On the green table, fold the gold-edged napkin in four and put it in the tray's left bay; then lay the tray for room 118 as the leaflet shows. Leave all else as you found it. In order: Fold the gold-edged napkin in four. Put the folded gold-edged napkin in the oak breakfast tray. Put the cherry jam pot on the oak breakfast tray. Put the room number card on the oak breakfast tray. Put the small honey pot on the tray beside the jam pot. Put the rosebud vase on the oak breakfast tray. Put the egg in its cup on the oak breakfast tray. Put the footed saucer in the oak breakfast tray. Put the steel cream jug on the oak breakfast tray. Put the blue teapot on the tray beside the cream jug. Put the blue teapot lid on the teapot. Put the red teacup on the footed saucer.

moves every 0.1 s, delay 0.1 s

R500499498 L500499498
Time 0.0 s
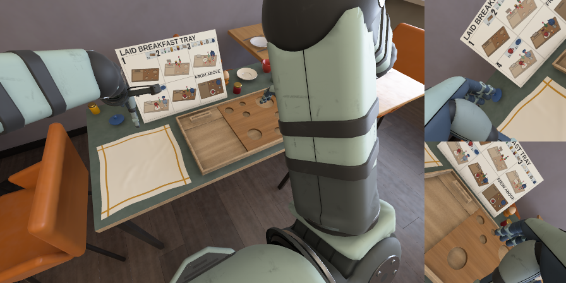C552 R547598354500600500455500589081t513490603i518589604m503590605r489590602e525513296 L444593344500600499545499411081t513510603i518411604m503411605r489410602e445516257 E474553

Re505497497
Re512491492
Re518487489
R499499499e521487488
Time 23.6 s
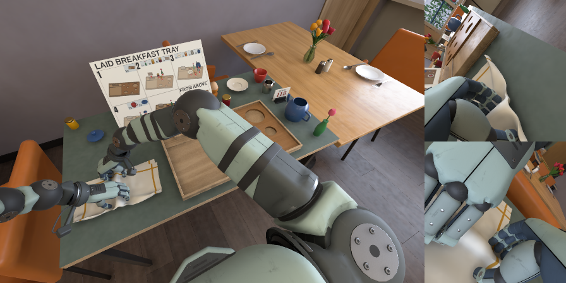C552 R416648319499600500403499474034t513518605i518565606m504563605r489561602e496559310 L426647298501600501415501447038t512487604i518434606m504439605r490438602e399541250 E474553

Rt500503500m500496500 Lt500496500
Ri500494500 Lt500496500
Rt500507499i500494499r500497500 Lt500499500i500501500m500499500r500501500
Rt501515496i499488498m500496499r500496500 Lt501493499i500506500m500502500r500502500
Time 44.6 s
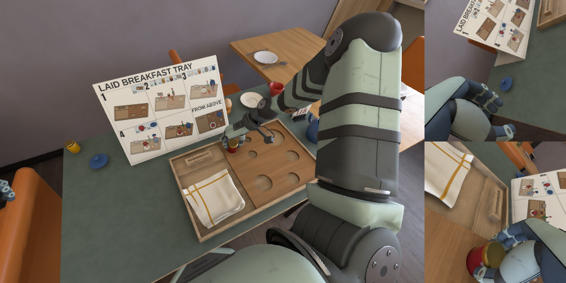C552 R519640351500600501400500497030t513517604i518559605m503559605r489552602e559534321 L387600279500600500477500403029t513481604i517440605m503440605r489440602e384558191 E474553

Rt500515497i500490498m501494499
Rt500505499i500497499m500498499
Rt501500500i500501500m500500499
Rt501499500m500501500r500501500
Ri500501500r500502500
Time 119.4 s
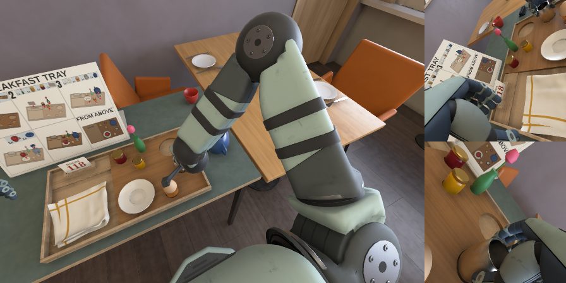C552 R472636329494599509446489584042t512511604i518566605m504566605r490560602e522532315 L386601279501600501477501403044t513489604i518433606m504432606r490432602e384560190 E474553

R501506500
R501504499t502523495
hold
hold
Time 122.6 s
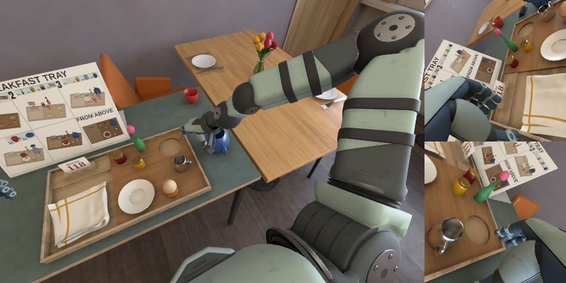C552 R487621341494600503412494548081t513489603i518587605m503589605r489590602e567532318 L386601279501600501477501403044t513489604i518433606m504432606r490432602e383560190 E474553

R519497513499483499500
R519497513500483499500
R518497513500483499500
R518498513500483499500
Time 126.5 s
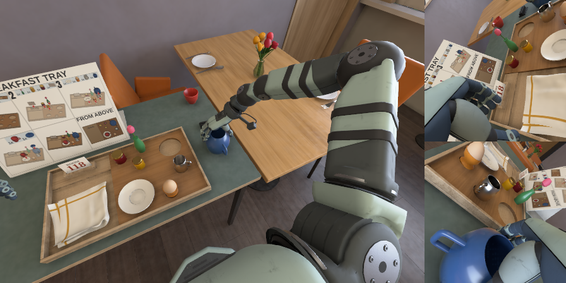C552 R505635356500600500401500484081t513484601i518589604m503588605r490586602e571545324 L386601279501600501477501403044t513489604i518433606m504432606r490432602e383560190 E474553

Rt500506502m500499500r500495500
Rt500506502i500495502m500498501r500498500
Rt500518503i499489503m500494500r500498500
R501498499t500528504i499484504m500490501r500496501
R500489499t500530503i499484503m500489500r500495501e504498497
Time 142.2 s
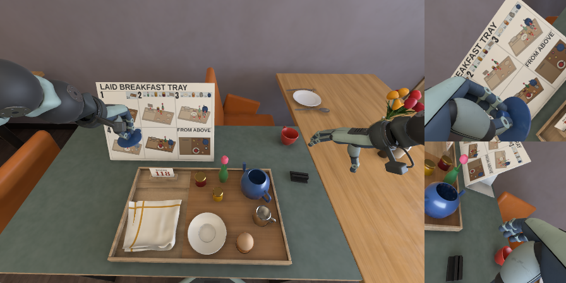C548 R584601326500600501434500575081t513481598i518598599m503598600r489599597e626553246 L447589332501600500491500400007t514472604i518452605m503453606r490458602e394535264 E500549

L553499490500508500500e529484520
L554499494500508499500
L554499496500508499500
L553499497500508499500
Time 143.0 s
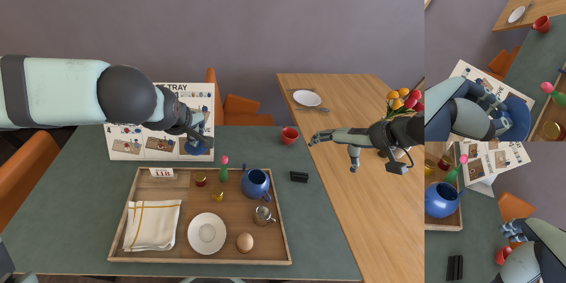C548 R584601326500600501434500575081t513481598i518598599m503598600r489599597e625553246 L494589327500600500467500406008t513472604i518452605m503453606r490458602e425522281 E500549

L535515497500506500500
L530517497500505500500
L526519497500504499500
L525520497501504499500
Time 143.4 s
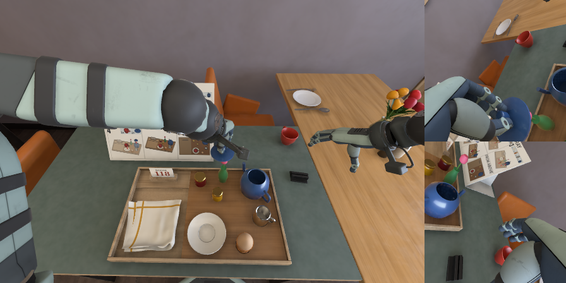C548 R584601326500600501434500575081t513481598i518598599m503598600r489599597e625553246 L510595326500600500459500409008t513472605i518452605m502453606r490458602e439523286 E500549

L524520497501504500500
L525520496500504500500
L525520497500504500500e524515511
L524520497500503499500
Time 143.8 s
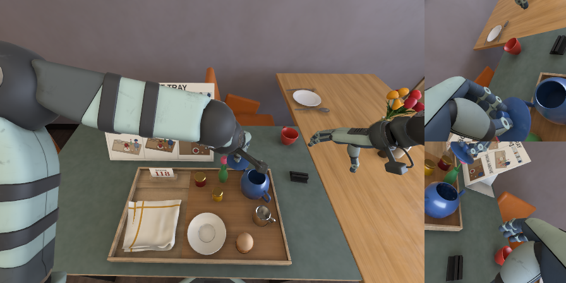C548 R584601326500600501434500575081t513481598i518598599m503598600r489599597e625553246 L520603326500600500454500411008t513472605i518452605m502453606r490458602e450527291 E500549

L524519497500503499500
L523518497501504500500
L519516497501503500500
L515512497500502499500
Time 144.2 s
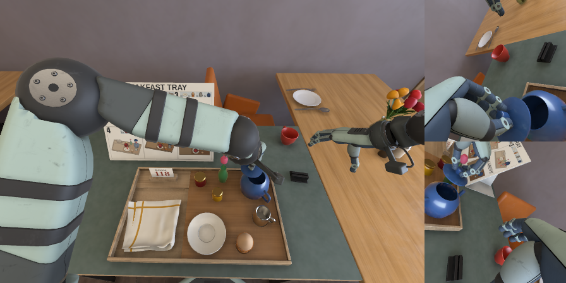C548 R584601326500600501434500575081t513481598i518598599m503598600r489599597e625553246 L533613325500600500449500414008t513472605i518452605m502453606r490458602e460533294 E500549

L507506498
L501501499
Lt497489496m502508496
hold
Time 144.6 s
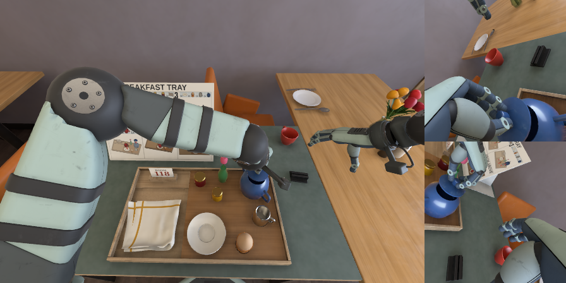C548 R583601326500600501434500575081t513481598i518598599m503598600r489599597e625553246 L537616325501600500448500415008t513472605i518452605m502453606r490458602e464535295 E500549

hold
hold
L498499499t499487496m500508496
L497499500
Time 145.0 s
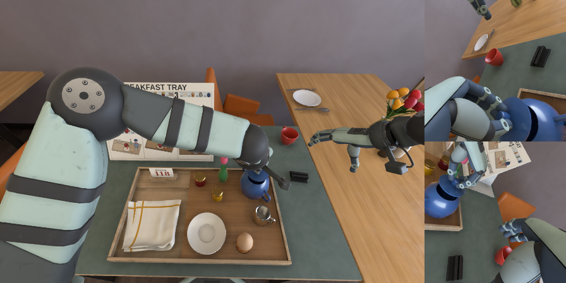C548 R584601326500600501434500575081t513481598i518598599m503598600r489599597e625553246 L537616325501600500448500415008t512473604i518453605m504453606r490458602e464535295 E500549

hold
Lt500486496
Lt501486496m500509496
hold
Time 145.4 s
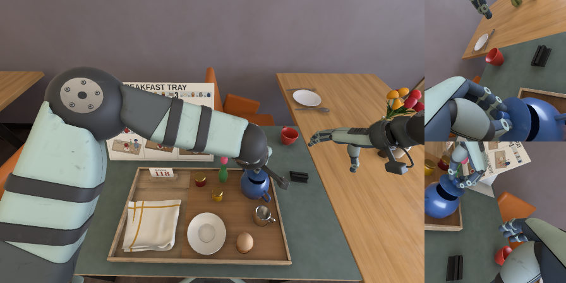C548 R584601326500600501434500575081t513481598i518598599m503598600r489599597e625553246 L537616325501600500448501415008t512473604i518453605m504453606r490458602e463535295 E500549

L500502498501501501500
L501508497503501503500t500488497
L502511497503500503500
L502510498502499502500
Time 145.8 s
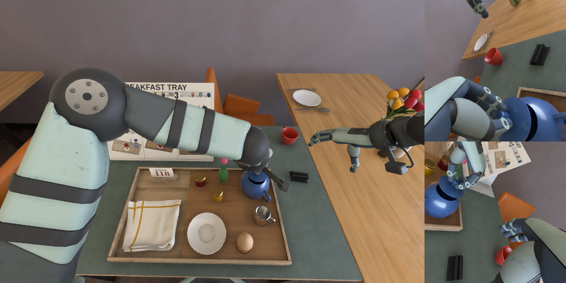C548 R584601326500600501434500575081t513481598i518598599m503598600r489599597e625553246 L537618325499600502447501415008t513473605i518452605m503453606r490458602e466536295 E500549

L500508499
L499507499501500500500
R498499499 L498506499
hold
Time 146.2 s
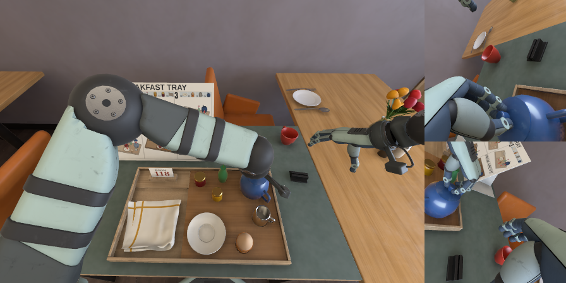C548 R583601326500600501434500575081t513481598i518598599m503598600r489599597e625553246 L537622324497600504447502415008t513473605i518452605m503453606r490458602e469538295 E500549

Lt499487496
Lt499486495i499506498m501509495
L499501499t500484494
L499499499t500492498i499503499m501505498
L499496499t500500501i501500500m500500501
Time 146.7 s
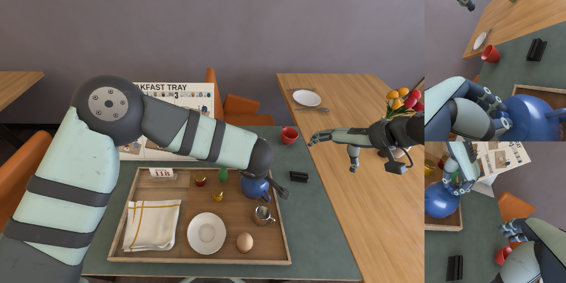C548 R583601326500600501434500575081t513481598i518598599m503598600r489599597e625553246 L538623325497600504447502415007t513472605i518452605m502453605r490458602e469538295 E500549

L499495499t500501500r500499500
L499496499i500499500m500499500
Lt500500499m500499499r500498500
Lt500501500i500498500m500499499r500498500
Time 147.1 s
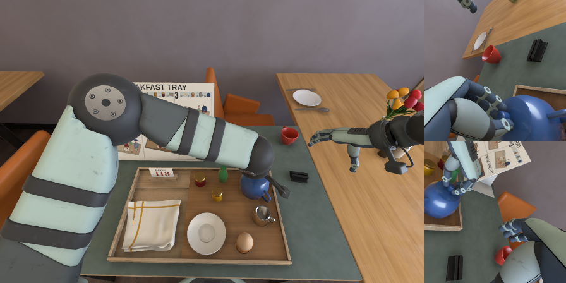C548 R583601326500600501434500575081t513481598i518598599m503598600r489599597e625553246 L538622324497600504447502415011t513475605i518451605m502452607r490457602e468537295 E500549

Lt500505500i500495500m500495499r500494500
Lt500507500i500491500m501490499r500490500
Lt500508499i500489500m501488499r500487500
Li500491500m501490500r500486500
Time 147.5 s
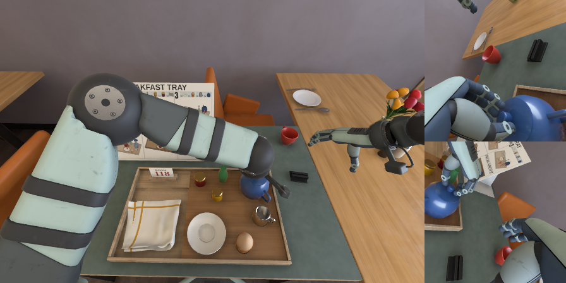C548 R583601326500600501434500575081t513481598i518598599m503598600r489599597e625553246 L538622324497600504447502415023t513480605i518444605m503444605r490449602e468537295 E500549

Li500496500m500495500r500491500
Lr500495500
R499500500t500501501i500499501m500499501r500497502 L499497499
R499504509501498499500t500504503i500495503m500496503r500494503 L498488499
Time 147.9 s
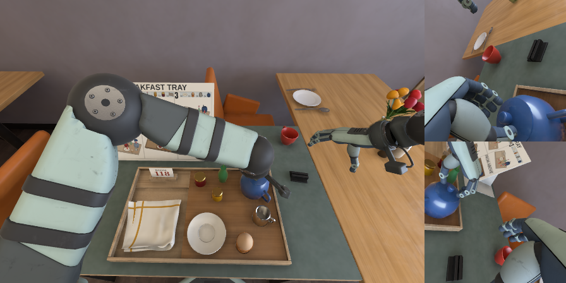C548 R583601326500600501434500575081t513481598i518598599m503598600r489599597e625553246 L538621324497600504447502415034t513484604i518438605m503438605r490438602e468537295 E500549

R499509519502497498500m500495503r500493503e495493517 L495479499
R498515531502495497500t500505502i500494503m500495503r500494503e491491529 L484473499e480487498
R498520540503493497500t500506503i500495503m500495503r500496502 L472471499500501500500
R497522544504492497500t500510503i500498501m500499500 L460473500499501499500
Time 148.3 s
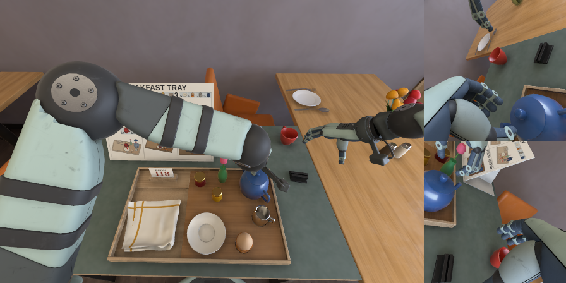C548 R583607338503600503430500571081t513485601i517592602m503593604r489592601e622550254 L533612325497600504447502415034t513484604i518438605m503437605r490437602e463533294 E500549

R498521544504492496500t500502501m500499500 L453477500499502499500
R499521544505493496500t500504501i500496501m500498500 L451480499
R499521544505493497500t500512503i500493502m500494502 L450483499499501500500
R499521543505492497500t500499500i500502499m500498501 L449486499499502500500e446501488
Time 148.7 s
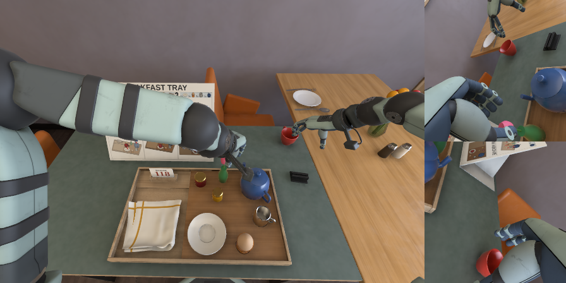C548 R582617357507599508422500562081t513492604i517585605m503591604r489590602e614547271 L513603324499600503445502416034t513484604i518438605m503437605r490437602e443527290 E500549

R499520541505492497500 L448490499e445507487
R499517538504493497500m500502500 L446494500499501500500
R499514533504495498500 L446497500499502500500
R499511524503496499500 L447498499
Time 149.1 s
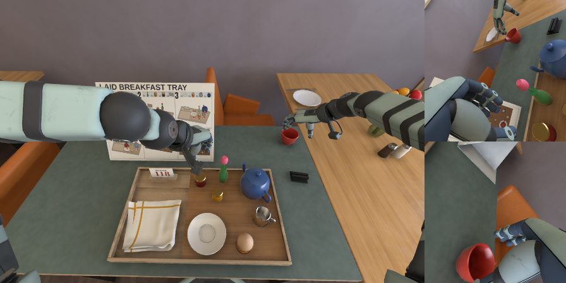C548 R582626375509598515415500553081t513490604i517585606m503589605r489590602e602553288 L491599324499600502443501418034t513484604i518438605m503437605r490437602e418528283 E500549

R499507515502497499500 L447498498500502500500
R499503507 L447497499500502500500
L447497499499501500500e461526472
L447497499499501500500
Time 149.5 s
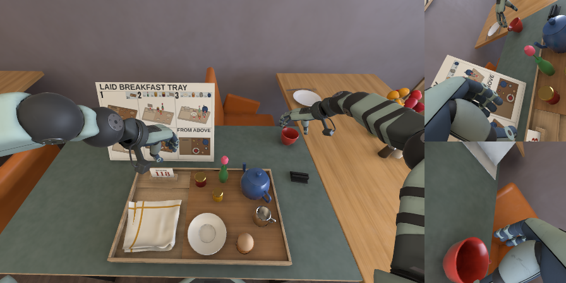C548 R581629382510598517413500550081t513490603i517585605m503590605r489590602e596559295 L468598324500600502441502420034t513484604i518438605m503437605r490437602e397536270 E500549

L448498500499502500500
L449499500499502500500
L450501500
L452502500499501500500
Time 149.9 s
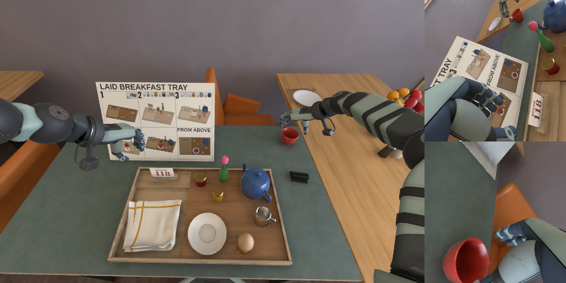C548 R582629382510598517413500550081t513490603i517585605m503590605r489590602e597559295 L445598324501600501439501421034t513484604i518438605m503437605r490437602e384548257 E500549

L455503499499502500500
L459504499
L464504499500501501500
L472503499
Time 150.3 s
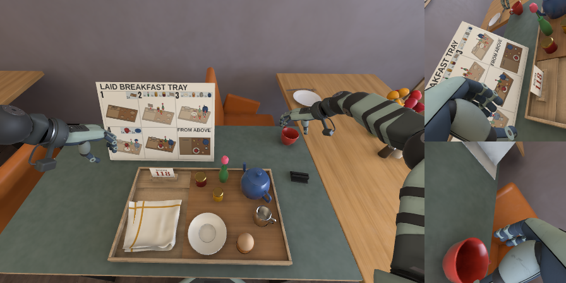C548 R582629382510598517413500550081t513490603i517585605m503590605r489590602e597559295 L426600324502600500437501422034t513484604i518438605m503437605r490437602e379558249 E500549

L481502499
L490501499500500500500
hold
hold
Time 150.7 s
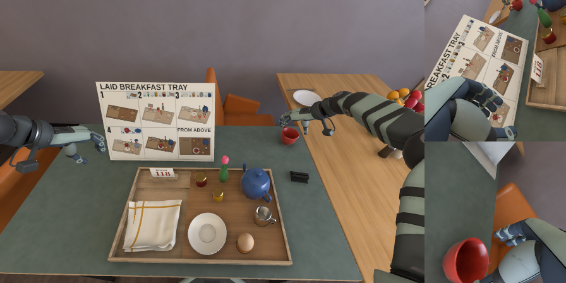C548 R582629382510598517413500550081t513490603i517585605m503590605r489590602e597559295 L419601324501600500437501423034t513484604i518438605m503437605r490437602e378561246 E500549

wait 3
L501499499
hold
L501499499
hold
hold
R500507500501501500500t500502501i501501500m500497500r500497500
R500516501501502500500t500505501i500499500m500498500
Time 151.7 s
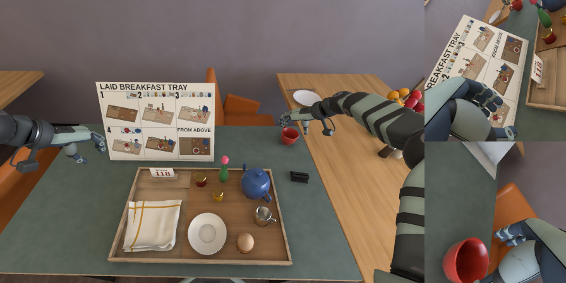C548 R582629382510598517413500550081t513490603i517585605m503590605r489590602e597559295 L419601324501600500437501423034t513484604i518438605m503437605r490437602e378561246 E500549

R500521501t500501500i500501500m500499500r500498500
R500521500t500502501i500500499m500497500r500498500
R500517499t500504501i500497500m500495500r500495500
R501511499i500495500m500495500r500494500
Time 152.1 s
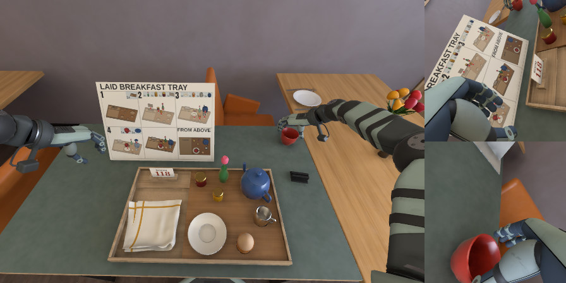C548 R581638382510598517414500551081t513492604i517585605m503587605r489587602e596564296 L419601324501600500437501423034t513484604i518438605m503437605r490437602e378561246 E500549

R501506498i500495500m500495500r500494500
Rt500497500i500495500m500495500r500494500
Ri500496500m500495500r500494500
Ri501500500m500495500r500494500
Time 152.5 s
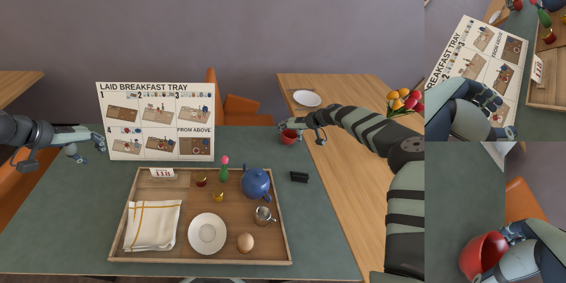C548 R582641382510598518414500551073t513494605i517579605m503581605r490579602e596566297 L419601324501600500437501423034t513484604i518438605m503437605r490437602e378561246 E500549

R500499499i500501500m500495500r500494500
Ri500501500m500495500r500494500
Rt500508502i500497500m500499500r500498500
Rt500517503i500492501m500498500
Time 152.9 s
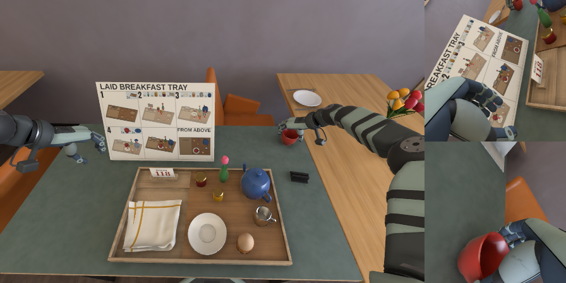C548 R582641382510598518414499551073t513492604i518579605m503575605r490572602e596566297 L419601324501600500437501423034t513484604i518438605m503437605r490437602e378561246 E500549

Rt500523502i500488500m500496499r500501500
Rt500520501m500495499r500498500
R500497499i499489499m500492499r500495500
R499488497500501500500t500515500i499488500r500494500
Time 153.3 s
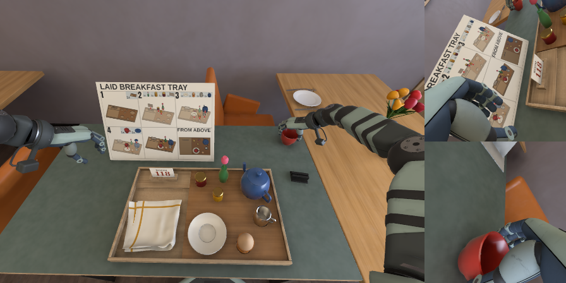C548 R582641382510598518414500551061t513502606i518575606m503576605r489572602e596566297 L419601324501600500437501423034t513484604i518438605m503437605r490437602e378561246 E500549

R497475495500503500500
R493463488500509500500
R489455481500514500500e516466478
R487452477500516500500
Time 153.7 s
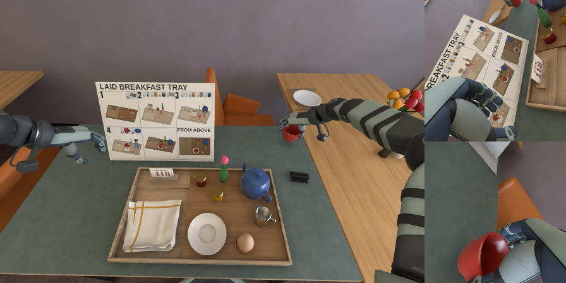C548 R580632380511598517418500557061t513501605i517574606m503574605r489570602e599557292 L419601324501600500437501423034t513484604i518438605m503437605r490437602e377561246 E500549

R486451477500517500500
R486453477499518500500
R486456478499518500500
R486463478500518500500
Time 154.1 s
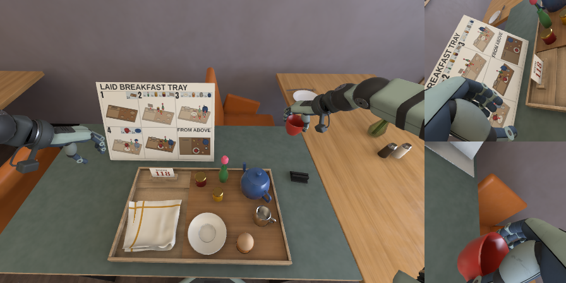C548 R575611371515598513435500576061t513501605i517574606m503574605r489570602e605543282 L419601324501600500437501423034t513484604i518438605m503437605r490437602e377561246 E500549

R486471477500518500500
R487480477499518500500
R487487477499518500500t498517501i500490500r501498500e493488496
R486493477499518500500
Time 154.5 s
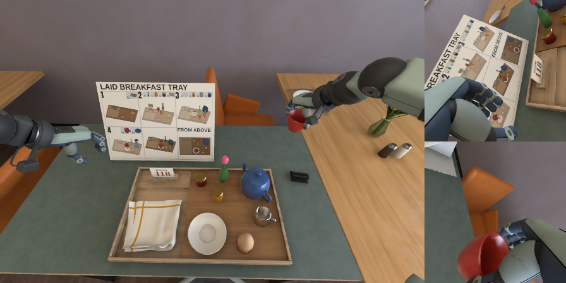C548 R569598361518598509459499591061t513501605i517574606m503574605r489570602e604534275 L419601324501600500437501423034t513484604i518438605m503437605r490437602e378561246 E500549

R486496477499518500500
R487497477500518500500r501496500
R487497477500518500500
R487498477500519500500
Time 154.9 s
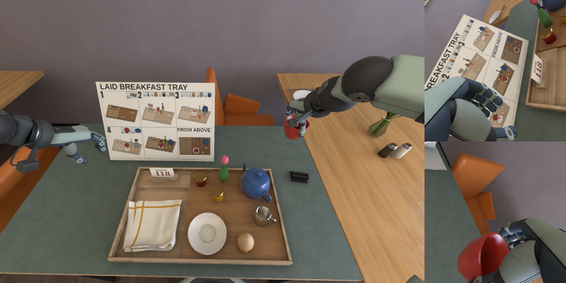C548 R563596351520598504485499599061t512501605i518574606m503574605r490571602e600529274 L419601324501600500437501423034t513484604i518438605m503437605r490437602e378561246 E500549

R487498477500519500500
R487497477499518500500
R487497477499519500500t500517501e467479500
R487497477500519500500e462477497
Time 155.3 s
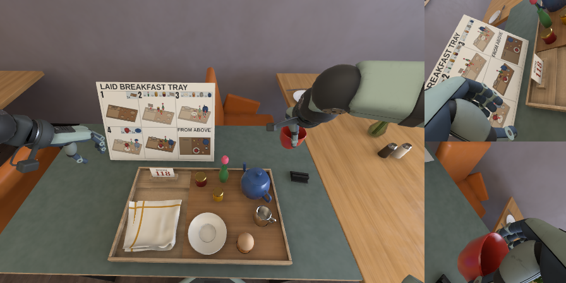C548 R557595341520598498512500599061t512500605i518574606m503574605r490571602e590522275 L419601324501600500437501423034t513484604i518438605m503437605r490437602e378561246 E500549

R488497477500519499500e462480495
R488497477500519500500e463483494
R488498477500518500500e464485493
R489499480500516500500e470490496
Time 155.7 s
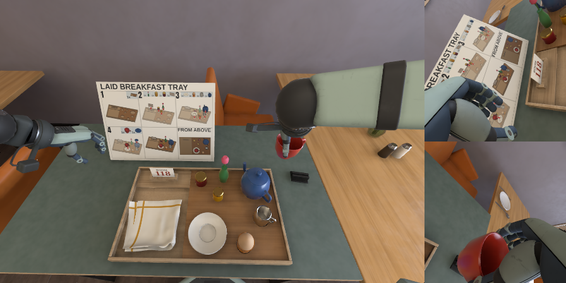C548 R551594331518598492539500592061t512500605i518574606m503574605r490571602e574513272 L419601324501600500437501423034t513484604i518438605m503437605r490437602e378561247 E500549

R491500482500514500500e474494497
R494504486500511500500e479496498
R496508491500507500500e484499500
R499505495e491500501
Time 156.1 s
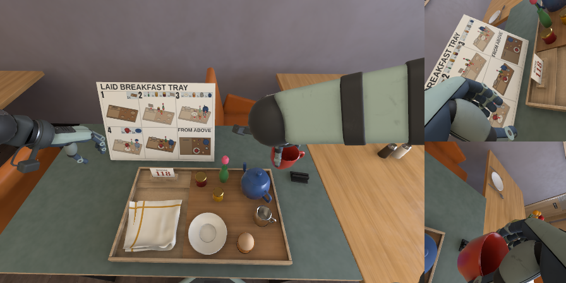C548 R547595323517598489558499582061t512500605i518574606m503574605r490571602e563509270 L419601324501600500437501423034t513484604i518438605m503437605r490437602e378561247 E500549

R500501498500501500500t501517501i499490500m501494500r500496499
hold
hold
hold
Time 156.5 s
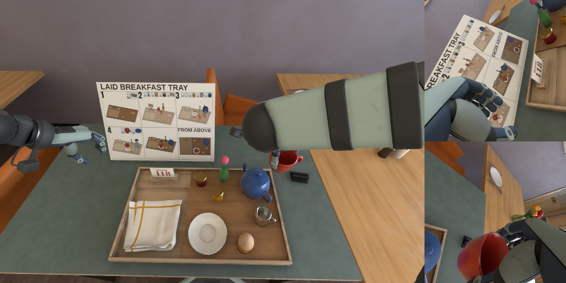C548 R546597322516598488560499580061t513501605i518574606m503575606r489570602e560509270 L419601324501600500437501423034t513484604i518438605m503437605r490437602e378561247 E500549

B496506500
B490516500
B483527500
B476536500
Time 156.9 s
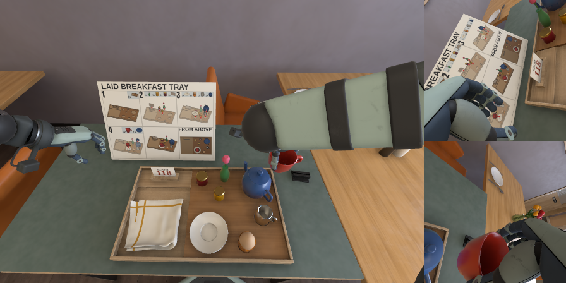C548 R546597322516598488560500580061t513501605i518574606m504575606r489570602e558509269 L418601324501600500437500423034t513484604i518438605m503437605r490437602e376561245 E500549

B471544500
B468549500
B466551500
B466552500
